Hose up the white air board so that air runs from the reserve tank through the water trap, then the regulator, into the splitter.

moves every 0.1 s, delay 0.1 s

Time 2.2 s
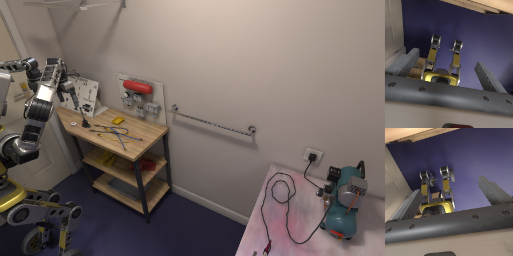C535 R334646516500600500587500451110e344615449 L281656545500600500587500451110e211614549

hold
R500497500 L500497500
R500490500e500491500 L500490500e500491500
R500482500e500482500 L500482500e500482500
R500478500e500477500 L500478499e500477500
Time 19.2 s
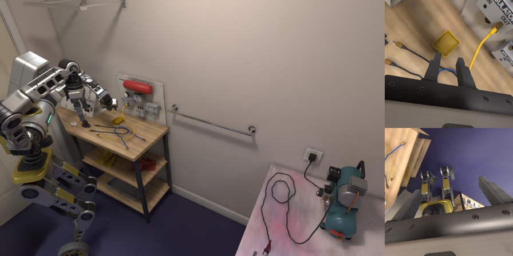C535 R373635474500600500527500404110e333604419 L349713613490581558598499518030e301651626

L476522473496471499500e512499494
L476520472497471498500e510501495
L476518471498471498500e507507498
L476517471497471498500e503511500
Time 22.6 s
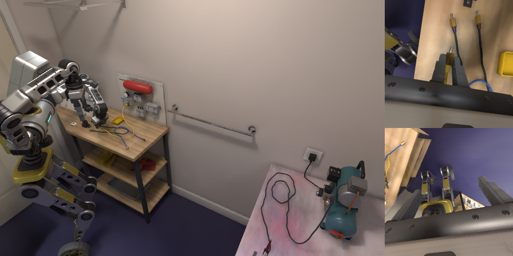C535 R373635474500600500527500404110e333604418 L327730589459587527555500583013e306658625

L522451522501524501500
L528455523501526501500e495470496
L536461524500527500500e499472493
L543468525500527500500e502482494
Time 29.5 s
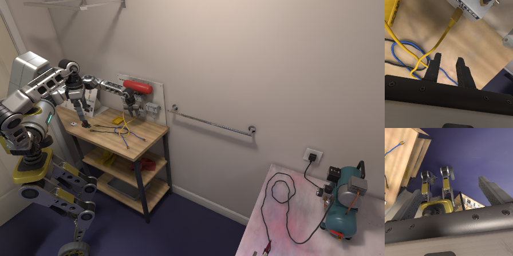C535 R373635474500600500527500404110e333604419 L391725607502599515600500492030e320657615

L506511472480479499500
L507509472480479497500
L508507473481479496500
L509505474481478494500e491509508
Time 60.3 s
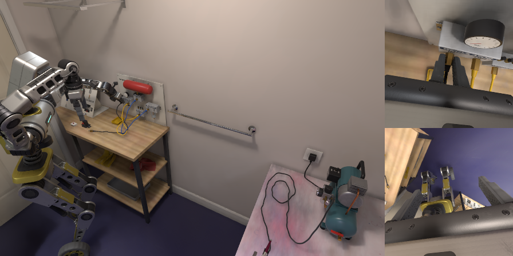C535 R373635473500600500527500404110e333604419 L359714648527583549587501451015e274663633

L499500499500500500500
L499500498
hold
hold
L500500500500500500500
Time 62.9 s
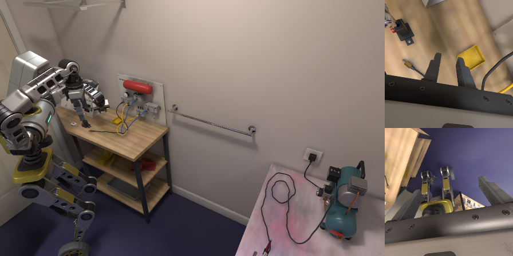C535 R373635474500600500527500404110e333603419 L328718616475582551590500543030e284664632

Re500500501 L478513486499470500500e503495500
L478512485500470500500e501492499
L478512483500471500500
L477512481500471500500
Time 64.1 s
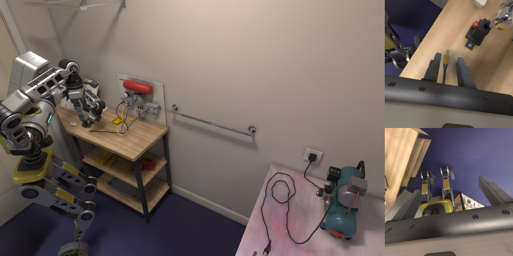C535 R373635474500600500527500404110e333604419 L306736599444582509516500599030e281667632

hold
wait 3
L501500500
hold
hold
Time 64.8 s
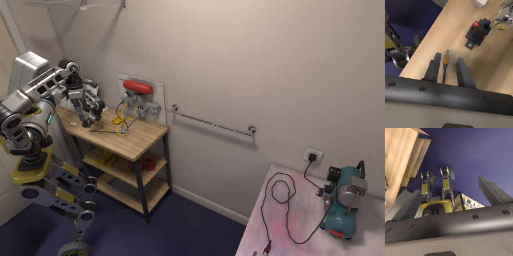C535 R373635474500600500527500404110e333604419 L307736599445583509516500599030e280667632

hold
L498511500500498500500
L497522500499496500500
L497527500
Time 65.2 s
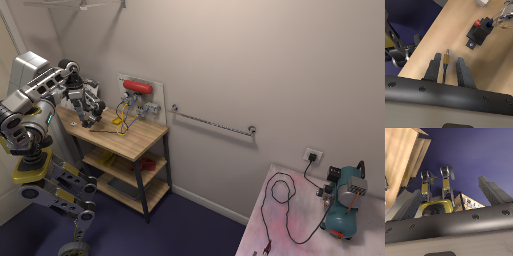C535 R373635474500600500527500404110e333604419 L306739599444583508514500599030e280668632

L498525500500498500500
L499520499e508502499
L500515500e506502499
L500508500e503503499
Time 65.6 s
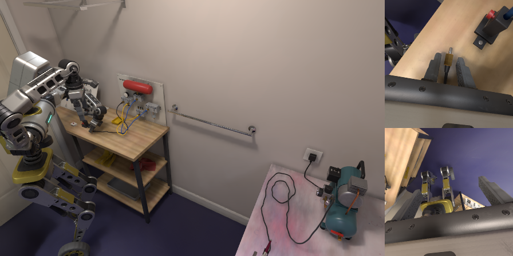C535 R373635474500600500527500404110e333604419 L305749599444583506512500599030e283670632

Le500501500
hold
hold
L500501500500500500469
hold
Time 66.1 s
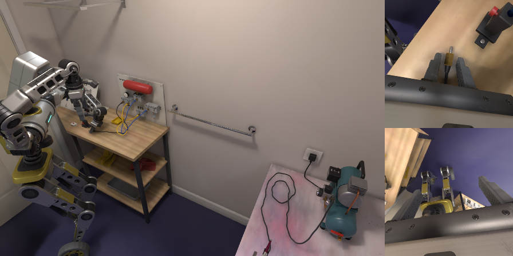C535 R373635474500600500527500404110e333604419 L305750599444583506512500599031e284671632

hold
hold
hold
hold
L501485499
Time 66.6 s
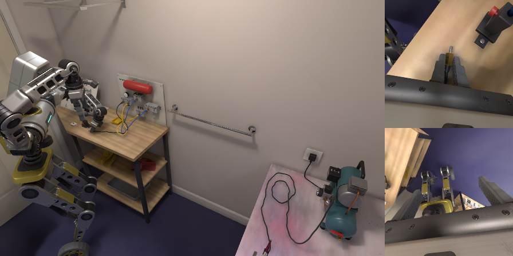C535 R373635474500600500527500404110e333604419 L305750599444583507512500599014e284671632

L504469498499503500500
L516460492500511500500
L527460486500519500500
L537463482500525501500e547487490
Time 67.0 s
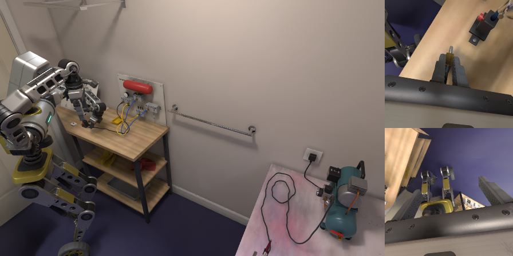C535 R373635474500600500527500404110e333604419 L310737597446583512522500598013e284668632

Re501500500 L542469481500527501500e555477483
L547473481500527500500e558468475
L549476483500526500500e552464470
L551480484500524500500e545466467
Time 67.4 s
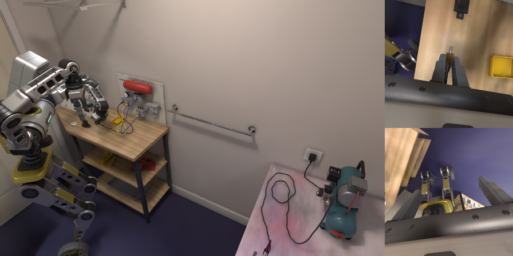C535 R373635474500600500527500404110e333604419 L328724589454583532558501582013e306659625

L553482486500523499500e538473466
L555484488500522499500e532482468
L556486490499521499500e527488470
L557488492499521500500e524486468
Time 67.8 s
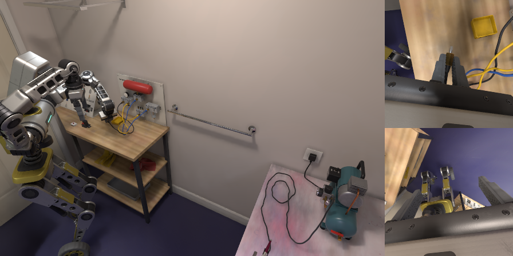C535 R373635474500600500527500404110e333604419 L351717583467583545581501558013e323647611

L558489494500521499500e522488468
L558491497500522499500e519495472
L559493500500523499500
L559496504500524499500
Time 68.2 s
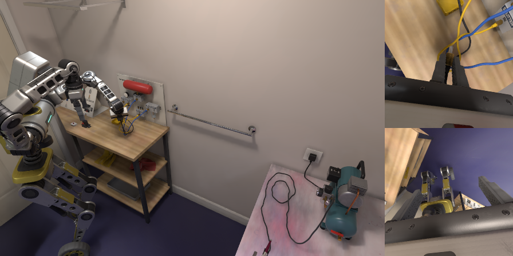C535 R373635474500600500527500404110e333604419 L376712581482583553595501531013e333643598

L559497508500526499500
L557498514500528499500
L554500520500529499500
L551504526500529499500
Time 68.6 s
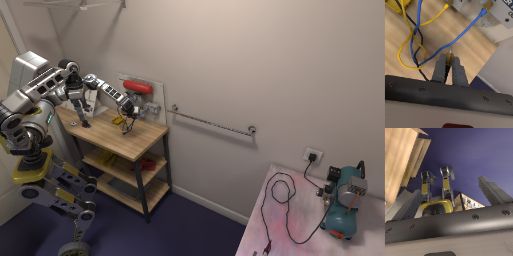C535 R373635474500600500527500404110e333604419 L400711585503583556600501493013e338646590

L547506529500528499500
L539509532500524499500
L531510531500518499500
L521509527499511499500
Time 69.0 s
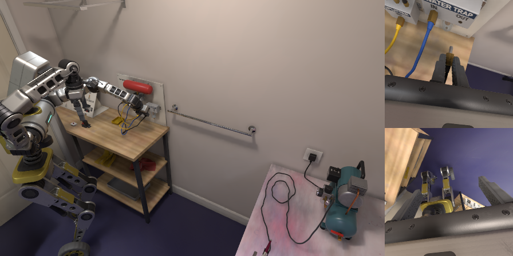C535 R373635474500600500527500404110e333604419 L418713597524583551590501457014e339651591

L513505521
L506502513
hold
hold
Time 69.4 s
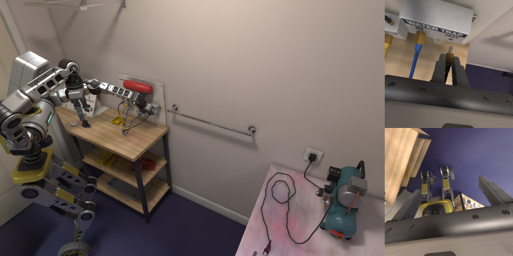C535 R373635474500600500527500404110e333604419 L423715604527583548587500451014e339655592

hold
L500500502
L500499504
L499499505
L500499505
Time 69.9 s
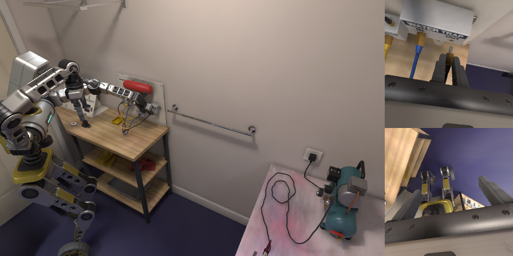C535 R373635474500600500527500404110e333604419 L423715605527583549587500451014e339655592

L501499504501500500500
L502500504
L503500504
L503500504
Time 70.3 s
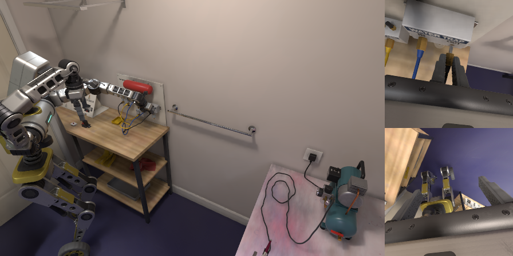C535 R373635474500600500527500404110e333604419 L424715607527583549587500451014e339655592

L502500503
L502500504
L502501505
L502501504
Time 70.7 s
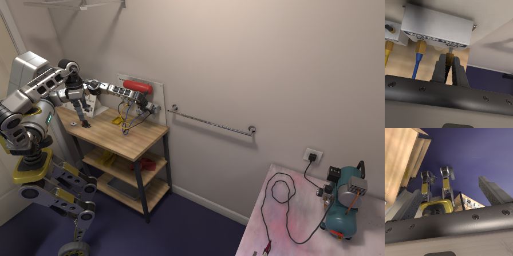C535 R373635473500600500527500404110e333604419 L424714608527583549587500451014e339656591

L501501504500500500500
hold
hold
L502501504
L503501506
